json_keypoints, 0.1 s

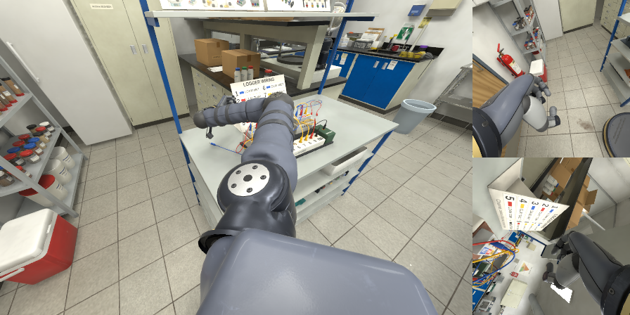R 217 -794 239, -89 -45 -4, 45 -89 8, 10, tips 18 29 106, 17 65 108, 6 44 74, -10 40 66, -21 39 60. L 499 298 244, -17 -30 -94, -86 51 -1, 14, tips 17 -27 107, 17 -68 108, 6 -43 74, -10 -41 66, -21 -39 60. Base. Head -76 42. Camera 70 -82 570, 18 -72 -67, -97 -24 0
{"right": {"points": [323.9, -739.3, 244.0, 210.2, -780.1, 237.7, 223.7, -807.1, 240.0], "thumb": [17.6, 29.2, 106.2], "index": [17.5, 65.3, 107.5], "middle": [6.3, 43.7, 74.2], "ring": [-10.0, 40.5, 66.0], "little": [-21.5, 38.9, 59.7]}, "left": {"points": [519.6, 333.5, 356.7, 484.5, 306.2, 243.9, 513.7, 289.0, 244.1], "thumb": [17.4, -26.7, 106.6], "index": [17.4, -67.7, 107.9], "middle": [6.2, -43.4, 74.0], "ring": [-10.1, -40.5, 66.1], "little": [-21.5, -38.9, 59.6]}, "base": [0.0, 0.0, 0.000], "head": [-1.331, 0.734]}

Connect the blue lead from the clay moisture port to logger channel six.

{"right": {"points": [335.7, -737.3, 250.3, 221.9, -774.8, 231.9, 237.1, -806.3, 235.6], "thumb": [17.6, 25.3, 106.2], "index": [17.5, 68.3, 107.5], "middle": [6.3, 43.9, 74.3], "ring": [-10.0, 40.2, 65.3], "little": [-20.9, 39.0, 59.1]}, "left": {"points": [519.6, 333.9, 356.5, 484.6, 306.6, 243.7, 513.8, 289.4, 243.9], "thumb": [17.5, -26.5, 106.8], "middle": [6.2, -43.4, 74.1], "little": [-20.6, -39.0, 59.6]}, "head": [-1.328, 0.734]}
